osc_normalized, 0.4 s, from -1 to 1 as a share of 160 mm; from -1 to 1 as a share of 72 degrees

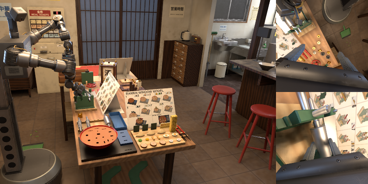R 577 9 104, 76 2 -65, 65 1 76, 43. L 431 220 330, 0 0 -100, -77 64 0, 110. Base. Camera 435 -1933 941, 28 88 -38, 96 -29 4

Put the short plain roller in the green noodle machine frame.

[0.001, 0.002, -0.051, 0.004, 0.000, 0.007, 0.39, 0.000, 0.000, 0.000, 0.000, 0.000, 0.000, -1.00, 0.000, 0.000, 0.000]
